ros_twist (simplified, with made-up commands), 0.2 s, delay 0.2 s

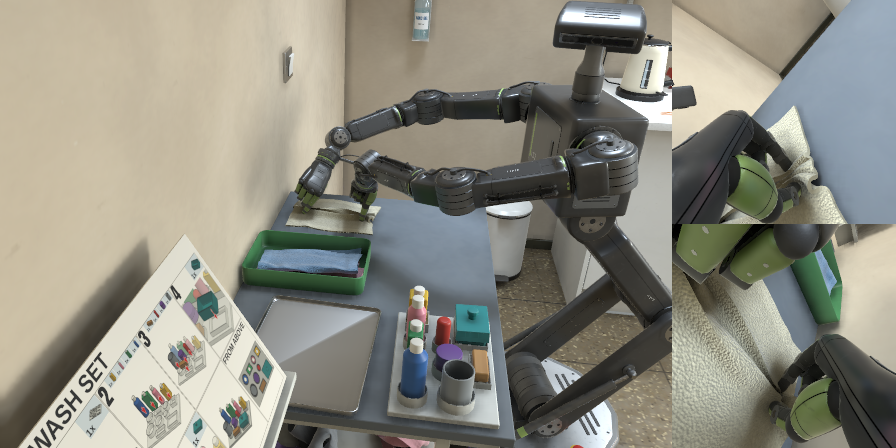R 674 -235 15, 44 -10 -89, 23 97 0, 4, tips 15 32 122, 16 59 123, 7 43 65, -10 40 58, -21 40 53. L 509 -194 15, 19 -4 -98, 23 97 1, 6, tips 15 -27 123, 17 -52 122, 6 -44 64, -10 -41 57, -21 -40 52. Base. Camera 685 1357 818, -5 -88 -47, -100 6 1

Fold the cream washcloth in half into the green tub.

right_twist: {linear: {x: 0.000, y: 0.000, z: 0.000}, angular: {x: 0.00, y: 0.00, z: 0.00}}
right_gripper: {position: 0.000}
right_thumb: {thumb_x: 0.000, thumb_y: 0.008, thumb_z: 0.001}
right_index: {index_x: 0.003, index_y: -0.014, index_z: -0.002}
right_middle: {middle_x: 0.000, middle_y: 0.000, middle_z: 0.000}
right_ring: {ring_x: -0.001, ring_y: 0.010, ring_z: -0.005}
right_little: {little_x: 0.000, little_y: 0.000, little_z: 0.000}
left_twist: {linear: {x: 0.000, y: 0.000, z: 0.000}, angular: {x: 0.00, y: 0.00, z: 0.00}}
left_gripper: {position: 0.000}
left_thumb: {thumb_x: 0.002, thumb_y: -0.010, thumb_z: -0.001}
left_index: {index_x: 0.003, index_y: 0.010, index_z: -0.001}
left_middle: {middle_x: 0.000, middle_y: 0.000, middle_z: 0.000}
left_ring: {ring_x: -0.005, ring_y: -0.004, ring_z: -0.002}
left_little: {little_x: 0.000, little_y: 0.000, little_z: 0.000}
cmd_vel: {linear: {x: 0.000, y: 0.000}, angular: {z: 0.00}}
